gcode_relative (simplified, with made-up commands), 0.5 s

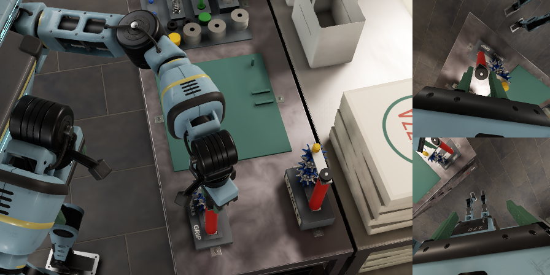R 336 -145 403, 0 0 -100, 0 -100 0, 110. L 563 -10 174, -1 1 -100, -70 71 1, 36. Base. Camera 659 -548 1334, -10 51 -86, 98 21 0

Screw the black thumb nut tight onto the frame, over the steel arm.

T2 G91 G1 X0.2 Y0.1 Z-0.3 A0.3 B-0.7 C57.4 S35.7
